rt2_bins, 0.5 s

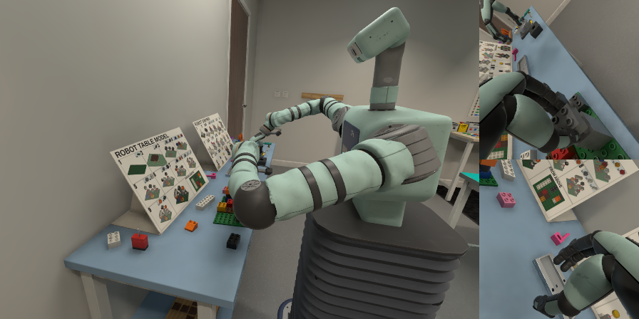R 442 -370 132, 0 0 -100, 91 42 0, 46, tips 13 10 104, 18 68 105, 3 69 105. L 403 -28 95, 0 0 -100, -9 100 0, 26, tips 12 -20 104, 16 -58 105, 3 -58 105. Base. Camera 291 714 483, 19 -92 -33, -97 -22 5

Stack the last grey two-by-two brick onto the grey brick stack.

0 128 128 128 128 128 128 110 128 128 128 128 128 128 128 128 128 127 129 122 128 128 128 220 128 128 128 128 128 128 128 128 128 128 128 128
